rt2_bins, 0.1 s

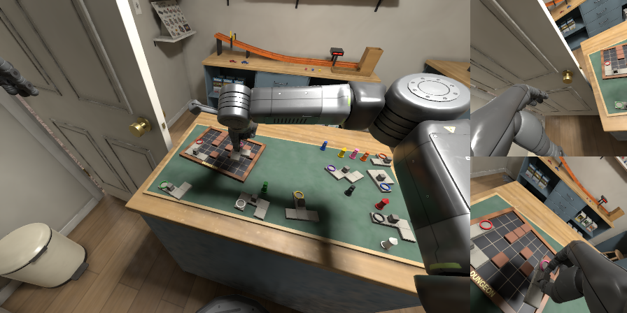R 549 -81 957, 0 0 -100, 92 -38 0, 2, tips 15 36 124, 16 60 125, 7 45 62, -10 42 56, -22 42 51. L 427 324 1190, 0 0 -100, -100 0 0, 96, tips 15 12 123, 21 -106 124, 4 -106 125, -13 -107 122, -28 -104 102. Base. Camera 121 -10 1332, 71 -11 -70, -13 -99 1

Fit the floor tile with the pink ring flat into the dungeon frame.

0 131 126 124 127 128 116 254 128 128 128 128 128 128 128 128 128 128 128 128 128 128 128 128 128 128 128 128 128 0 128 128 128 128 128 128 128 128 128 128 128 128 128 128 128 128 128 128
